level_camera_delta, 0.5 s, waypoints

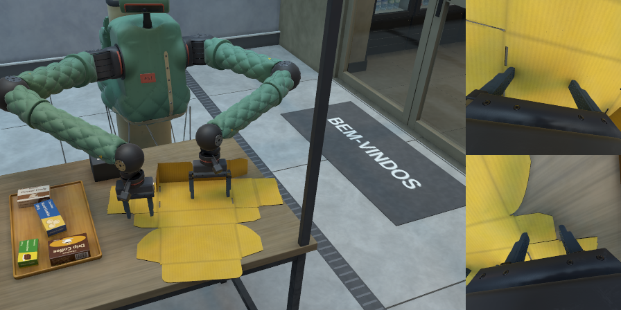R -271 1004 1221, 7 100 2, -99 7 -11, 60. L -55 1020 1348, 2 99 -14, -99 0 -11, 109. Base. Camera 1036, 1 54 84, 100 -2 0

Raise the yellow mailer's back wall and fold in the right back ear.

R500514500500500500500 L500513501500501498501 B500500500
